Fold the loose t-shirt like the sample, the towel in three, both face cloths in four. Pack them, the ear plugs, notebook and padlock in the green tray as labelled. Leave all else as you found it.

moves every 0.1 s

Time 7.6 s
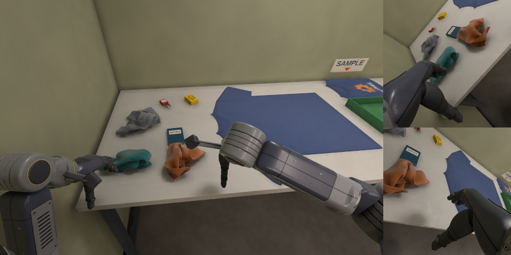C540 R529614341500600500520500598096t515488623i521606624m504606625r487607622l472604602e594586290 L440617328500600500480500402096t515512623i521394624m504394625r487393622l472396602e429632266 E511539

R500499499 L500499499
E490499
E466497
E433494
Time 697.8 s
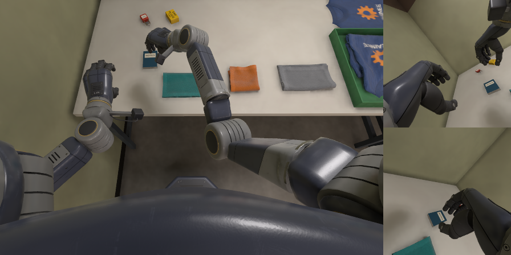C569 R470643383475595516428470563028t515526624i521568626m504568625r488569622l473571609e525611285 L440628342489577563512564424049t514485625i521421626m504421626r487420622l472418609e396602230 E500569

R513494496501480492500e521493525
R517496495501481492500e522493522
R520499494500482492500e523493520
R523502493499483492500e523493519
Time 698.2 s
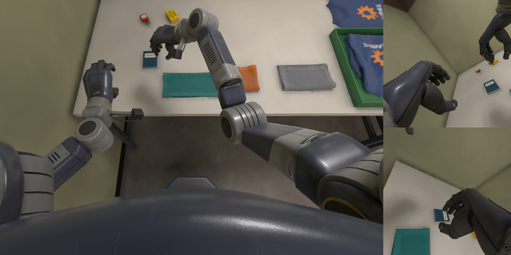C569 R478642380484598511410481539028t515526624i521568626m504568625r488569622l473571609e535609295 L440628342490577563512564424049t514485625i521421626m504421626r487420622l472418609e396602230 E500569

R526504492499484493500e523493516
R527504492499485493500e522492514
R527504492498486494500e520492513
R527506491497488494500e519493511
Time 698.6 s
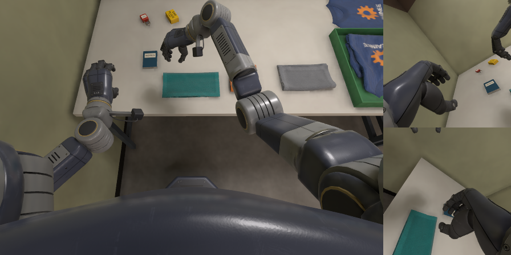C569 R489645377492599506402491518028t515526624i521568626m504568625r488569622l473571609e545606300 L440628342489577563512564424049t514485625i521421626m504421626r487420622l472418609e396602230 E500569

R526505492497490495500e518494509
R524504492498491496500e516494507
R522504493498492496500e513495506
R519503494498494497500e511495506
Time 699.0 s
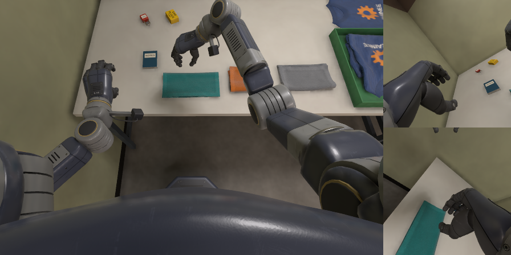C569 R499647374498600502400498505028t515526624i521568626m504568625r488569622l473571609e552604303 L440628342489577563512564424049t514485625i521421626m504421626r487420622l472418609e396602230 E500569

R515502494498495498500e509496504
R511502495498496498500e506496503
R507501497
hold
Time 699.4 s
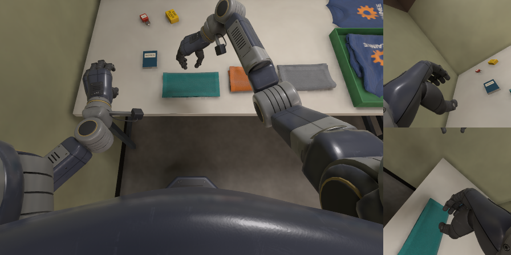C569 R503648372500600500400500501028t515526624i521568626m504568625r488569622l473571609e555603304 L440628342489577563512564424049t514485625i521421626m504421626r487420622l472418609e396602230 E500569

R501499499
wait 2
B502500500
B510500500
B520500501
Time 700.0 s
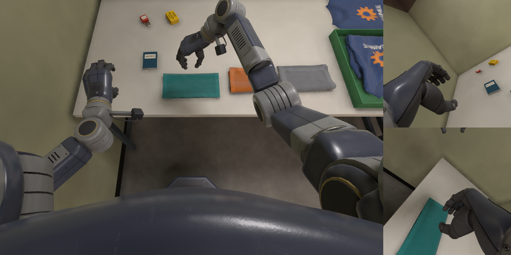C569 R503647373500600500400500501028t515526624i521568626m504568625r488569622l473571609e555603305 L440628343489576564512565425049t514485625i521421626m504421626r487420622l472418609e396602231 E500569

B525500501
B521501501
hold
hold
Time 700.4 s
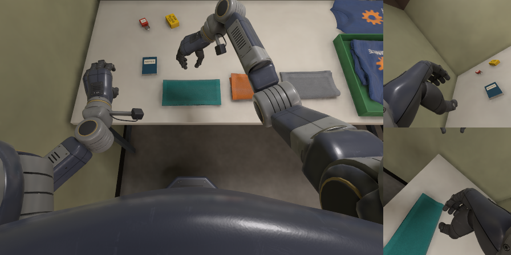C569 R503649371500600499400500501028t515526624i521568626m504568625r488569622l473571609e555603301 L440629340490577563512564424049t514485625i521421626m504421626r487420622l472418609e396602226 E500569

hold
hold
hold
hold
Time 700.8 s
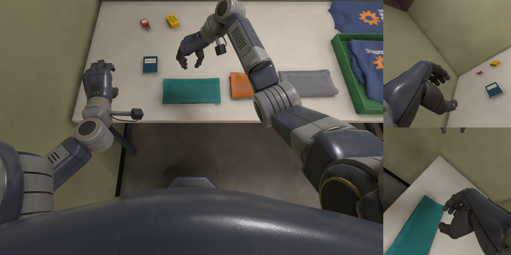C569 R503648373500600500400500501028t515526624i521568626m504568625r488569622l473571609e555603306 L440628342489576564512565425049t514485625i521421626m504421626r487420622l472418609e396602231 E500569

hold
hold
hold
hold
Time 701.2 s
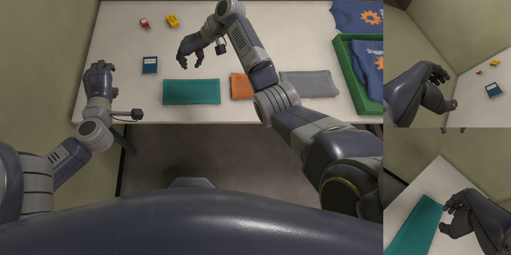C569 R503648372500600500400500501028t515526624i521568626m504568625r488569622l473571609e555603304 L440628342489577563512564424049t514485625i521421626m504421626r487420622l472418609e396602230 E500569

L501500498
R501505500e499503502 L501505500e500506502
R501512501e499510502 L501511501e500513502
R500518500e499517501 L501518500e500519501
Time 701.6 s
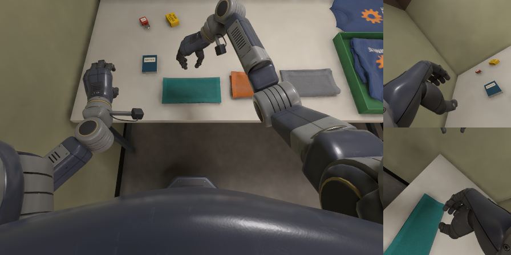C569 R503648372500600500400500501028t515526624i521568626m504568625r488569622l473571609e555602304 L440628342489577563512564424049t514485625i521421626m504421626r487420622l472418609e396601230 E500569

R500522499e499520500 L501523499e501522500
R501525498e499521500 L501526498e501522500
R501523498e500520500 L501523498e501521500
R501519498e500519501 L501519498e500520501
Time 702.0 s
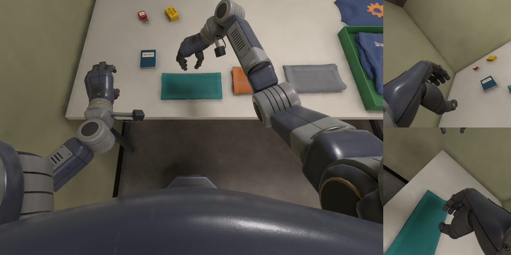C569 R503650372500600500400500501028t515526624i521568626m504568625r488569622l473571609e555602304 L440630342489577564512564424049t514485625i521421626m504421626r487420622l472418609e396602230 E500569

R501519499e500519501 L501518499e500520501
R501518499e499519501 L501518499e500520501
R501519499e499519501 L500519499e500520501
R501519499e500519501 L500519499e500520501
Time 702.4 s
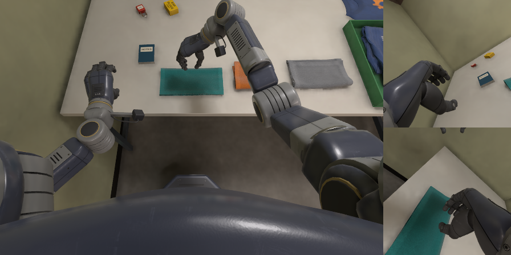C569 R503650372500600500400500501028t515526624i521568626m504568625r488569622l473571609e555602304 L440630342489577563512564424049t514485625i521421626m504421626r487420622l472418609e396601230 E500569

R501517499e500519501 L501517499e500520501
R501511499e500517502 L501512499e499519502
Le499511501
R501500499
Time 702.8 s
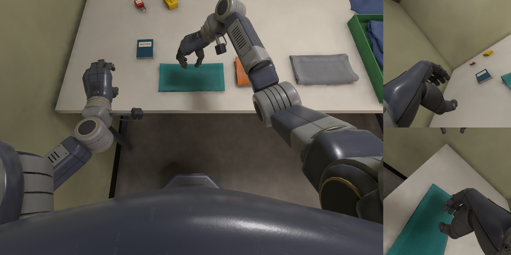C569 R503647372500600500400500501028t515526624i521568626m504568625r488569622l473571609e555603304 L440628342490577563512564424049t514485625i521421626m504421626r487420622l472418609e396602230 E500569

hold
hold
hold
R500502499t500496500i500504500m500504500r500504500l500504500 L501500499
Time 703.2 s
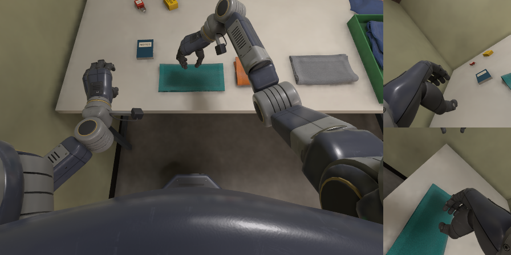C569 R503648372500600500400500501028t515526624i521568626m504569625r488569622l473571609e555603304 L440628342489577563512564424049t514485625i521421626m504421626r487420622l472418609e396602230 E500569

R501504499
R501505499t500492500i500507500m500507500r500507500l500507500
R502505499t501496500i500503500m500503500r500503500l500503500
R501505499t501492500i500507500m500507500r500507500l500507500
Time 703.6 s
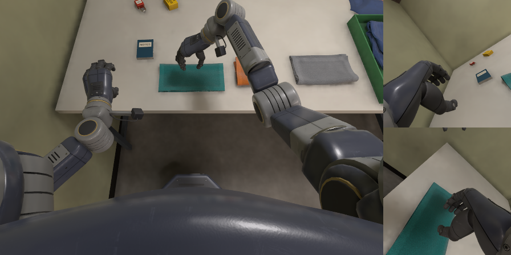C569 R504650373500600500400500501041t515519624i521575626m504575625r487575622l473577610e555603304 L440628342489577563512564424049t514485625i521421626m504421626r487420622l472418609e396602230 E500569

R501506499t500497500i500503500m500503500r500503500l500503500
R501505499t500492500i500508500m500508500r500508500l500506500
R501505499t500497500i500503500m500502500r500503500l500502500
R501505499t500491500i500509500m500508500r500508500l500508499
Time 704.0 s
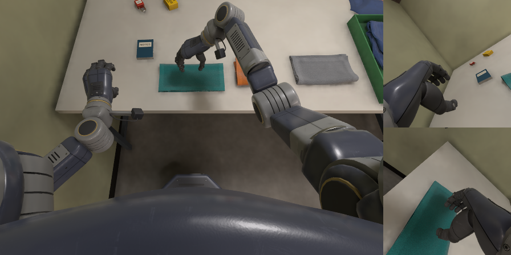C569 R504653373500600500400500501054t515512624i521581626m504581625r487582622l472583610e555603304 L440628342489577563512564424049t514485625i521421626m504421626r487420622l472418609e396602230 E500569

R501505499t500497500i500503500m500503500r500503500l500503500
R501505499t500491500i500509500m500509500r500509500l500507499
R501505499t500497500i500503500m500503500r500503500l500503500
R501505499t500491500i500509500m500509500r500509500l500508497
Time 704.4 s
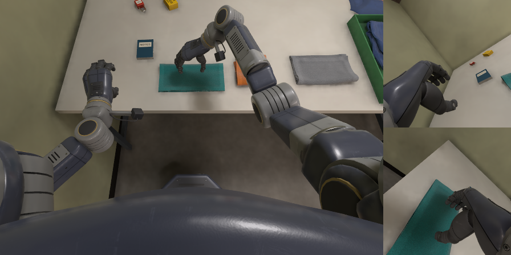C569 R504655373500600500400500501069t515505625i521589626m504589625r487590622l472591609e554604304 L440628342489577563512564424049t514485625i521421626m504421626r487420622l472418609e396602230 E500569

R501504499t500496500i500504500m500504500r500504500l500504499
R501504499t500491500i499509500m500509500r500509500l500508497
R501505498t500495500i499504500m500505500r500504500l500503498
R501505498t500492499i500507499m500509500r500508499l500507497
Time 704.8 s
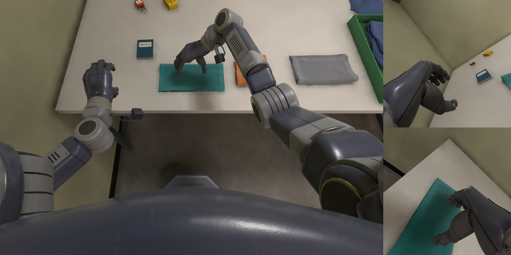C569 R504658373500600500400500501087t515496625i521598626m504598625r487598622l473596606e554604304 L440628342489577563512564424049t514485625i521421626m504421626r487420622l472418609e396602230 E500569

R501505499m500505500
R501505499t500494499i500505499m500505500r500506500l499507497
R501504499
R501505499
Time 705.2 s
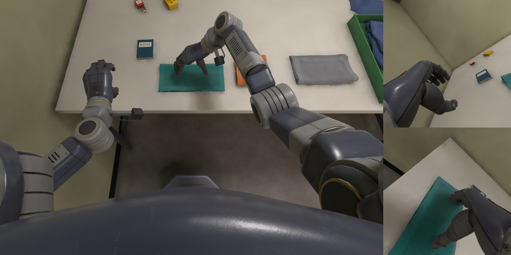C569 R504660373500600500400500501096t515489623i521604625m504604626r487605622l472603603e554604304 L440628342489577563512564424049t514485625i521421626m504421626r487420622l472418609e396602230 E500569

R500505499
R500504499
R501504499
hold
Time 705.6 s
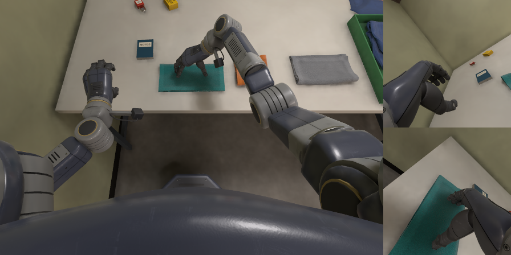C569 R504662373500600500400500501096t515489623i521604625m504604626r487605622l472603603e553604304 L440628342489577563512564424049t514485625i521421626m504421626r487420622l472418609e396602230 E500569

hold
hold
R501500499
R501502499
R500502499
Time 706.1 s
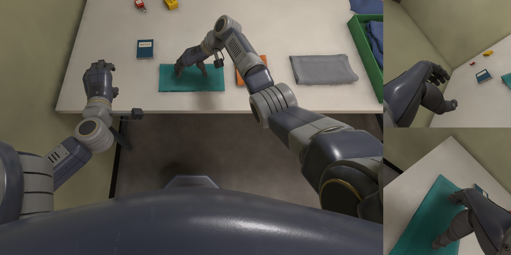C569 R504663373500600500400500501096t515489623i521604625m504604626r487605622l472603603e553604304 L440628342489577563512564424049t514485625i521421626m504421626r487420622l472418609e396602230 E500569

R500502499
R501502499
R501503499
R501503499
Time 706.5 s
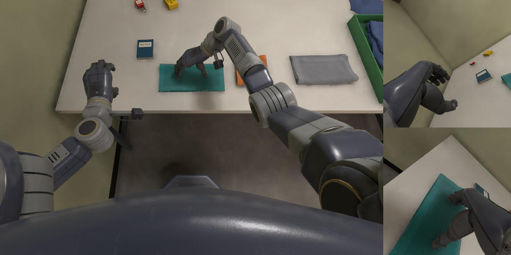C569 R504665373500600500400500501096t515489623i521604625m504604626r487605622l472603603e553603304 L440628342489577563512564424049t514485625i521421626m504421626r487420622l472418609e396602230 E500569

R501502499
R501502499
R501502499
R501503499
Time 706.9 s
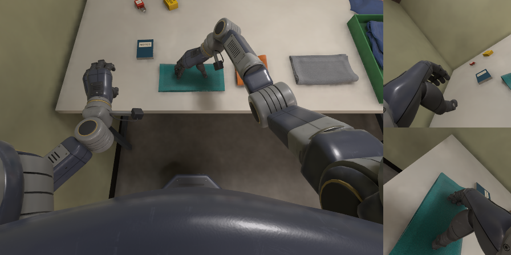C569 R504666373500600500400500501096t515489623i521604625m504604625r487605622l472603603e553603304 L440628342489577563512564424049t514485625i521421626m504421626r487420622l472418609e396602230 E500569

R501503499
R501503499
R501504499t500501500
R501504499500500500500
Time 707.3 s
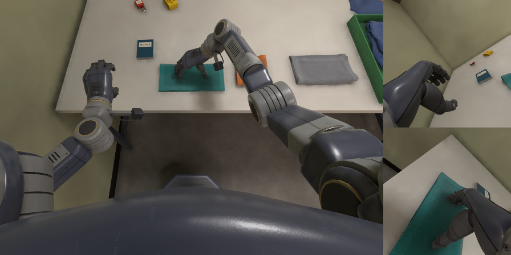C569 R504666373499600500400499501096t515489623i521604625m504604625r487605622l472603603e552603305 L440628342489577564512564424049t514485625i521421626m504421626r487420622l472418609e396602231 E500569

R501499499
hold
hold
hold
hold
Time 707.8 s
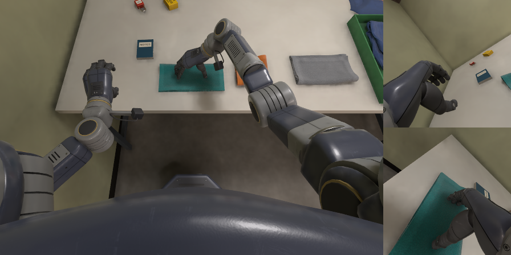C569 R504666373499600500400499501096t515489623i521604625m504604625r487605622l472603603e552603304 L440628342489577563512564424049t514485625i521421626m504421626r487420622l472418609e396602230 E500569

hold
R501501498500501500500m501500500
R501501498500504500500t501501500
R501500499500507500500
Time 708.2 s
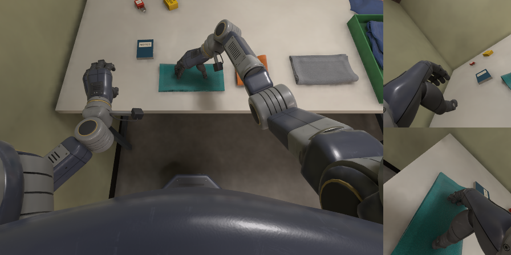C569 R504666373499600500400499505096t515490623i521604625m505605625r487605622l472603603e553604303 L440628342489577563512564424049t514485625i521421626m504421626r487420622l472418609e396602230 E500569

R501501499500509499500t501501500
R501502499500511499500t501501500
R501501499500512500500t501503500i501500499m499500500
R501502499500512500500t501504501i500499500
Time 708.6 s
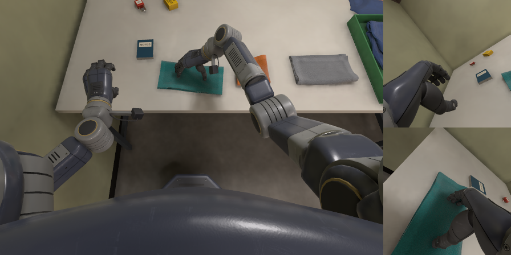C569 R504666373499600500402499521096t515492623i521604624m505605625r487605622l472603603e554609299 L440628342489577563512564424049t514485625i521421626m504421626r487420622l472418609e396602231 E500569

R501502499500512499500m499499500
R501502499500512499500i500497501m499499500
R502502499500512500500t501501500i500495501
R502503499500512500500i500494502
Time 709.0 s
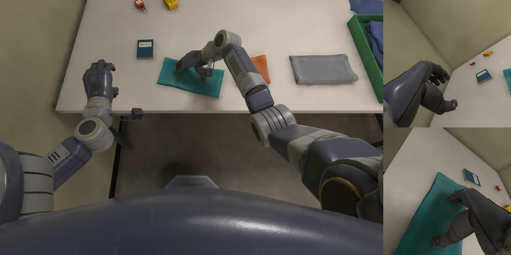C569 R504666373499600501407499537095t515493624i521601625m504605625r487605622l472603603e555613295 L440628342489577563512564424049t514485625i521421626m504421626r487420622l472418609e396602231 E500569

R502503499500512499500i499494502m499499501
R502502499500512499500i499494502
R502503499499512500500i499494501
R502503499499512500500
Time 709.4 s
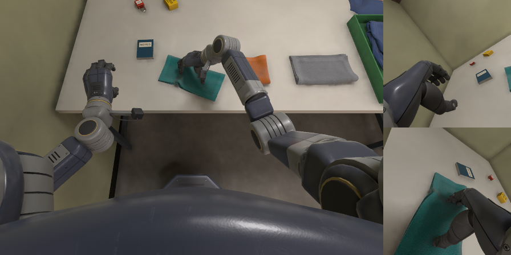C569 R504666373499600501415499553093t515493623i521597626m504604625r487605622l472603603e556616291 L440628342489577563512564424049t514485625i521421626m504421626r487420622l472418609e396602231 E500569

R501503498500512499500
R501503498500512499500m498500500
R502503498499511499500
R502503498499512499500t502501500i500497501
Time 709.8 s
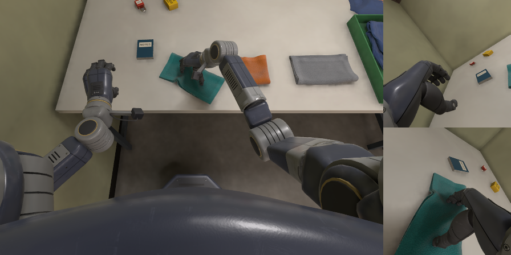C569 R504666373500600501425499566092t515493623i520597626m504603625r487605622l472603603e555618287 L440628342489577563512564424049t514485625i521421626m504421626r487420622l472418609e396602231 E500569

R501503497499512499500m499501500
R501503497499512499500i500496501
R502503497499512499500
R502503497499512499500
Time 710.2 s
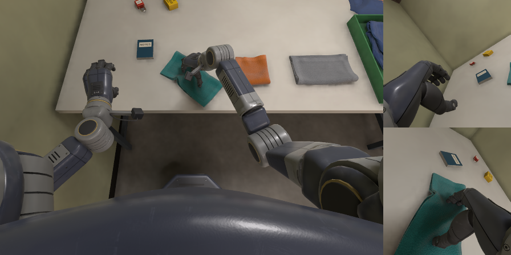C569 R504666373500600501438499578091t516494623i520596627m504604625r487605622l472603603e554620283 L440628342489577563512564424049t514485625i521421626m504421626r487420622l472418609e396602231 E500569

R502503496499512500500i500497500m499501500
R502503496499512500500
R502503496499512499500i501498500
R502503496499512499500t500500501m500501500
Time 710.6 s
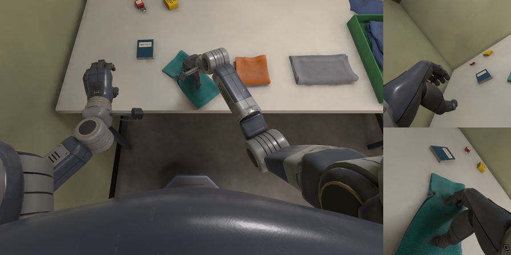C569 R504666372500600501452499588091t516494623i521596626m504604625r487605622l472603603e553622280 L440628342489577563512564424049t514485625i521421626m504421626r487420622l472418609e396602231 E500569

R501503496499512499500
R502503496499512499500i500497501
R502503495499512500500i500496501m499501500
R502503495499512500500t501500500
